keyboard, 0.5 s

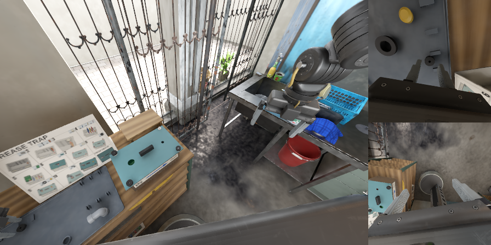R 300 333 278, 0 100 0, 89 0 -45, 110. L -737 711 28, 0 100 0, -28 0 96, 41. Base. Camera 764, 0 74 67, 100 0 0

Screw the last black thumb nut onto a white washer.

L> d1 f10 w1
